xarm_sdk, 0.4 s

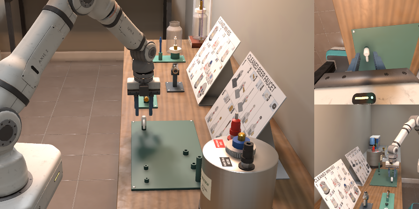R 364 516 877, 0 1 -100, 99 15 0, 36. Camera 546 -947 1556, -8 91 -40, 100 10 1
arm.set_servo_cartesian([364.4, 515.5, 877.1, 179.7, -0.4, 98.4])
arm.set_gripper_position(276)

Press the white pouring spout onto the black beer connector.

arm.set_servo_cartesian([363.5, 514.9, 845.5, 179.7, -0.4, 98.4])
